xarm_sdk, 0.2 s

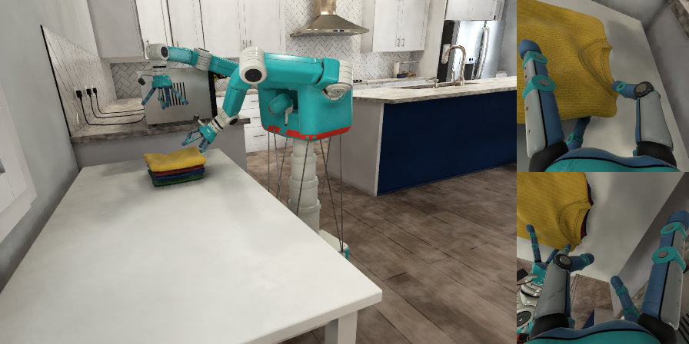R 562 -239 266, -1 -6 -100, -51 -86 5, 39, tips 0 -26 123, 95 0 109, 0 26 123, -94 0 110. L 503 -135 91, 74 -36 -57, 32 -55 77, 39, tips 0 27 123, 94 0 111, 0 -26 123, -96 0 109. Base. Camera 852 1088 374, -46 -83 -32, -87 50 -6
right.set_servo_cartesian([561.7, -239.1, 265.9, 176.9, -1.3, -30.7])
right.set_gripper_position(260)
right.move_thumb(0.0, -25.8, 123.4)
right.move_index(95.3, 0.0, 109.4)
right.move_middle(0.0, 26.1, 123.3)
right.move_ring(-94.0, 0.0, 110.4)
left.set_servo_cartesian([503.5, -135.3, 91.2, 126.6, -17.1, 51.7])
left.set_gripper_position(263)
left.move_thumb(0.0, 26.6, 123.3)
left.move_index(94.0, 0.0, 110.5)
left.move_middle(0.0, -25.8, 123.4)
left.move_ring(-96.0, 0.0, 108.8)
base.move(0.0, 0.0, 0.0)

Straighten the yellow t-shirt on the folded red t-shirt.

right.set_servo_cartesian([561.8, -239.1, 265.7, 176.9, -1.3, -30.7])
right.move_thumb(0.0, -26.4, 123.5)
right.move_index(96.9, 0.0, 107.8)
right.move_middle(0.0, 26.0, 123.4)
right.move_ring(-97.3, 0.0, 106.2)
left.set_servo_cartesian([501.1, -136.6, 92.3, 126.5, -17.1, 51.7])
left.set_gripper_position(271)
left.move_thumb(0.0, 27.1, 123.4)
left.move_index(96.6, 0.0, 108.1)
left.move_middle(0.0, -27.3, 123.2)
left.move_ring(-96.1, 0.0, 109.1)
